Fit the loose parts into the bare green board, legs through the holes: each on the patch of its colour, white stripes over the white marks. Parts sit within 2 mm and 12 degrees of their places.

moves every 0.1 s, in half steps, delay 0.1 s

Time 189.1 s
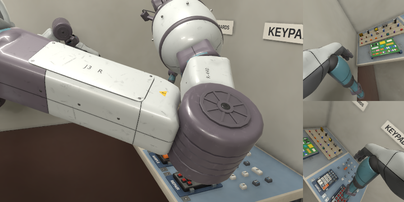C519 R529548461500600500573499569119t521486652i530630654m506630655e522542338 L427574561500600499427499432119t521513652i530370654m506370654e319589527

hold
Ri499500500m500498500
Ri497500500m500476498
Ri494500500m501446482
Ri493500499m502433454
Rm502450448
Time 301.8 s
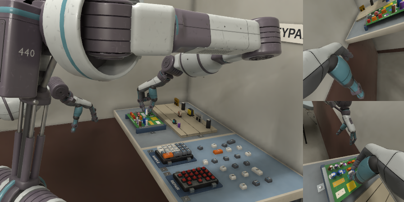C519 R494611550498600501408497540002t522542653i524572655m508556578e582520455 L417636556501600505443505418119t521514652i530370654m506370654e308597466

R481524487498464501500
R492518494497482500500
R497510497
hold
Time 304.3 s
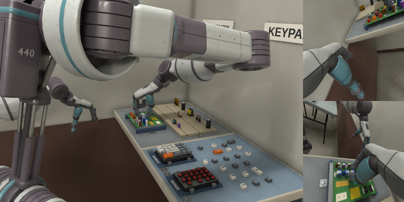C519 R490618547498600500401498516008t522538654i524576655m508556579e578528459 L416636556502600504443505418119t521514652i530370654m506370654e308597466

R502498499t499500500i500502500m500496508
R503482497499498498500t500501500m500499509
R510460496499494498500m500501505
R540446492500478500500m500502505e511476488
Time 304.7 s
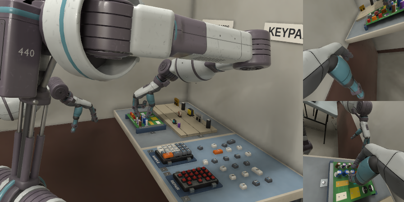C519 R491616546499600500401499515010t521536654i524580655m509553588e578527459 L416636556502600504443505418119t521514652i530370654m506370654e308597466

R575448483500458500500m500500503e514482483
R604462476500440500500m500500502e509488487
R618480472499430498500m500500501e503494495
R623498471499428498500m500500501e500496503
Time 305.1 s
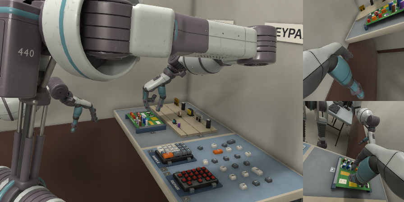C519 R506607543499600501401499484010t521537653i524580655m509554592e581523456 L416636556502600505443505418119t521514652i530370654m506370654e307597466

R618514472497430497500e495498510
R603528475497438497500e493504514
R582536482499450496500e491506513
R552544487499468496500e491512513
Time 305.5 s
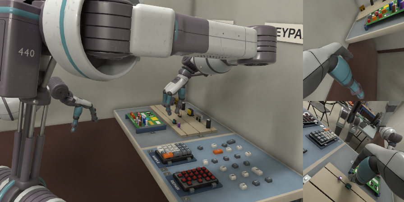C519 R528609537499600501418499443010t521537653i524580655m509554593e581523456 L416636556502600505443505418119t521514652i530370654m506370654e308597466

R528540492499484496500
R509526498
R502514499499498498500
hold
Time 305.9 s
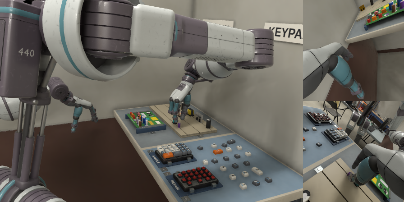C519 R534616536500600500425500434010t521537653i524580655m509554593e580526457 L416636556501600504443504418119t521514652i530370654m506370654e308597466

R500500500
hold
R500504500
R502512499
R502520499
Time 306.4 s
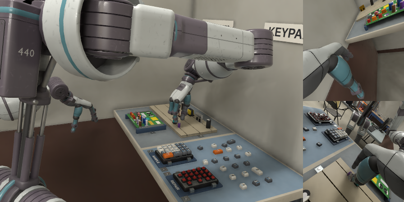C519 R534616536500600500425500434010t521537653i524580655m509554593e579526457 L416636556502600505443505418119t521514652i530370654m506370654e308597466

R500522500
R501518502
R501514502
R500508500
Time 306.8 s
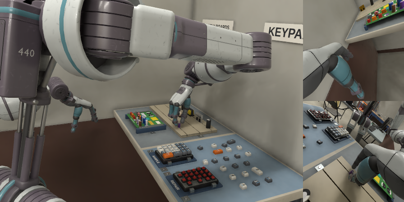C519 R534620536500600500425500434010t521537653i524580655m509554593e579529458 L416636556502600504443505418119t521514652i530370654m506370654e308597466

hold
hold
hold
R500502500t500504500i500496500
R500504500t500506500i500494500
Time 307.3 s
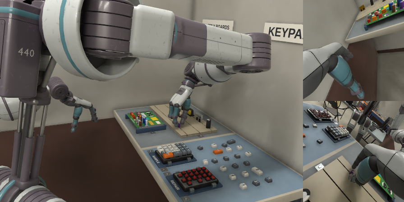C519 R534621536500600500425500434010t521537653i524579655m509554593e579529458 L416636556502600505443505418119t521514652i530370654m506370654e308597466

Ri500494500
Rt500506500i501494500
Rt500505500i501494500
Rt500505500i501494500
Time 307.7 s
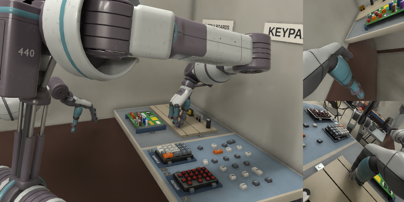C519 R534622536500600500425500434000t522543654i524573655m509554593e578530458 L416636556502600504443505418119t521514652i530370654m506370654e308597466

Rt500503499i500496499
Rt500507497i501493497m500500497
Rt501510496i502490496m500499496
R500490500
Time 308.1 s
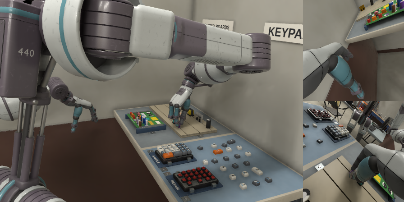C519 R534622536500600500425500434000t521544653i524571655m509554591e578530458 L416636556502600504443505418119t521514652i530370654m506370654e308597466

R498468501t501511497i501490497m500500496e504478502
R478448506m500500496e501468507
R448436513498500501500m500500496e494468518
R416444519m500500496e483480533
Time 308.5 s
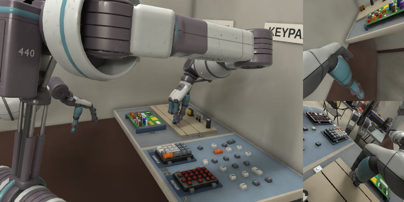C519 R531615537500600500425500434000t521545653i524571655m509554586e579526458 L417635556502600505443505418119t521514652i530370654m506370654e308597466

R396456526497498503500e474490546
R384472528t502510497m500500496e465498554
R379486528497500503500e459506559
R382500528m500501497e453514559
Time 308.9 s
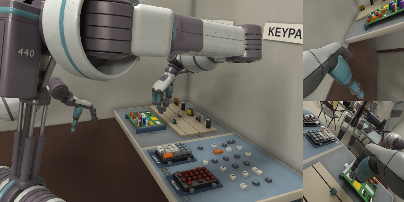C519 R510607542499600498425498433000t521545653i524571655m509554582e574523466 L416636556501600504443504418119t521514652i530370654m506370654e308597466

R382510528498500504500e449520560
R393522526e448524553
R412534521498500504500m500501498e453528546
R441538514
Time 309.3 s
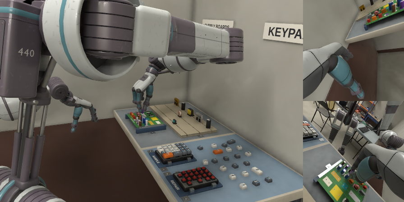C519 R488609547498600497425496434000t521545653i524571655m509555580e564526479 L416636556501600504443504418119t521514652i530370654m506370654e308597466

R467536508
R489526502
R497514500
R499508498
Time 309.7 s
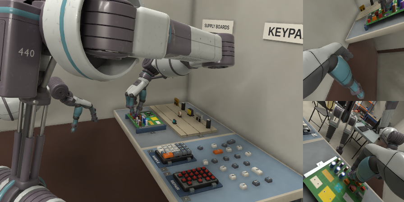C519 R481616548497600496425495434000t521545653i524571655m509556578e558531483 L416636556502600505443505418119t521514652i530370654m506370654e308597466

hold
hold
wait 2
R503504500500502500500
R504506502
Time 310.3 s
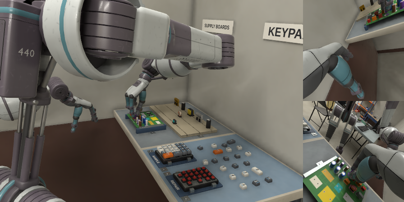C519 R481616548497600497425495434000t521545653i524571655m509556578e558532483 L416636556502600504443505418119t521514652i530370654m506370654e308597466

R503508503500502500500
R501506502
R500506500t503509498
R500504500
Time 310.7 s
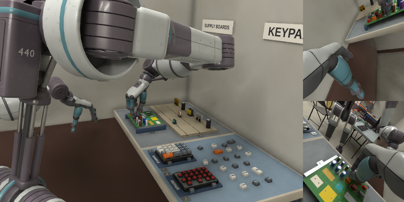C519 R482617549497600497424495435000t521545653i524571655m509556578e558533483 L416636556502600504443505418119t521514652i530370654m506370654e308597466

R500504500
hold
hold
R500500500
R500496500
